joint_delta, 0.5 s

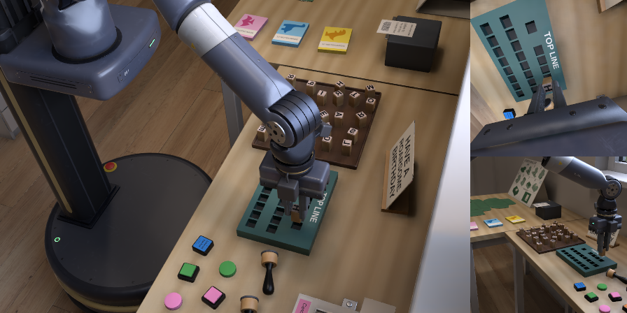R joints 23 74 41 0 64 67, 644 -248 73, 1 0 -100, 100 -1 1, 17. Torso joints 547. Base. Camera 850 -839 869, -33 62 -72, 92 37 -10

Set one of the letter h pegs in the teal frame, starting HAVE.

R500515501500484500483 B500500500
